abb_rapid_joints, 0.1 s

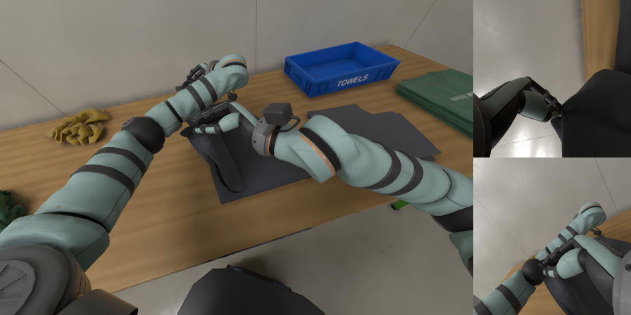R joints 81 31 -51 122 -156 46 -66, 405 175 241, -36 92 -14, 93 37 -1, 1, tips 9 30 105, 18 42 105, 1 45 106. L joints 83 41 -47 67 44 -141 78, 686 370 155, -25 85 -46, -87 -40 -27, 0, tips 14 -30 105, 17 -41 105, 4 -39 105. Torso joints 135. Base. Head 18 38. Camera 219 27 431, 55 24 -80, 30 -95 -9
T_ROB_R: MoveAbsJ [81.0,30.6,-51.2,122.2,-156.2,46.2,-66.1], vmax, fine, tool0;
T_ROB_R: g_MoveTo 0.6;
T_ROB_R: Set_thumb [9.0,29.9,104.7];
T_ROB_R: Set_index [18.3,41.8,105.4];
T_ROB_R: Set_middle [0.7,44.6,106.1];
T_ROB_L: MoveAbsJ [83.2,40.7,-47.2,66.6,43.6,-141.0,78.5], vmax, fine, tool0;
T_ROB_L: g_MoveTo 0.0;
T_ROB_L: Set_thumb [13.8,-30.1,105.0];
T_ROB_L: Set_index [17.3,-41.0,105.0];
T_ROB_L: Set_middle [4.3,-38.9,104.6];
Set_torso [134.6];
Set_base [0.0,0.0,0.0];
Set_head [17.9,38.0];

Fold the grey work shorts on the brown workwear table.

T_ROB_R: MoveAbsJ [80.8,27.2,-50.8,121.1,-158.0,46.2,-65.0], vmax, fine, tool0;
T_ROB_R: g_MoveTo 0.0;
T_ROB_R: Set_thumb [16.1,61.6,89.2];
T_ROB_R: Set_index [14.8,20.4,93.9];
T_ROB_R: Set_middle [4.2,32.7,99.1];
T_ROB_L: MoveAbsJ [82.5,41.9,-46.9,68.0,43.4,-142.4,77.9], vmax, fine, tool0;
T_ROB_L: Set_thumb [16.3,-62.2,88.8];
T_ROB_L: Set_index [15.9,-23.1,95.6];
T_ROB_L: Set_middle [4.2,-30.9,99.8];
Set_base [0.1,-0.1,0.0];
